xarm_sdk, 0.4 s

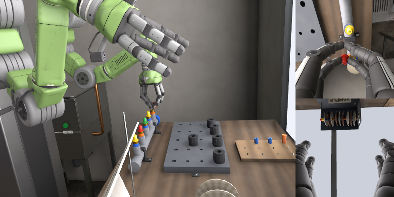R 567 -362 368, 82 0 -57, 0 100 0, 126, tips 18 -74 147, 18 74 147, -18 74 147, -18 -74 147. L 404 180 112, 1 -1 -100, -99 16 -1, 0, tips 18 5 146, 18 -8 146, -18 -11 146, -18 13 146. Base. Camera 613 -794 409, -22 94 -26, 97 20 -10
right.set_servo_cartesian([567.2, -361.7, 367.7, -179.8, 55.1, -179.9])
right.set_gripper_position(850)
right.move_thumb(18.4, -73.8, 146.7)
right.move_index(18.4, 73.7, 146.7)
right.move_middle(-18.4, 73.7, 146.7)
right.move_ring(-18.4, -73.7, 146.7)
left.set_servo_cartesian([404.1, 180.0, 112.3, -179.2, -0.5, -99.5])
left.set_gripper_position(0)
left.move_thumb(18.5, 5.3, 146.1)
left.move_index(18.4, -7.7, 145.9)
left.move_middle(-18.4, -11.4, 146.4)
left.move_ring(-18.4, 13.4, 146.2)
base.move(0.0, 0.0, 0.0)

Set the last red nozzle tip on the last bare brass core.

right.set_servo_cartesian([567.7, -361.9, 367.5, -179.8, 55.0, -179.9])
right.move_index(18.4, 73.6, 146.7)
right.move_middle(-18.4, 73.6, 146.7)
left.set_servo_cartesian([385.9, 200.7, 104.5, -179.8, -0.1, -99.5])
left.set_gripper_position(2)
left.move_thumb(18.5, 2.7, 145.0)
left.move_index(18.4, -4.2, 144.6)
left.move_middle(-18.4, -6.8, 144.7)
left.move_ring(-18.4, 8.3, 144.6)
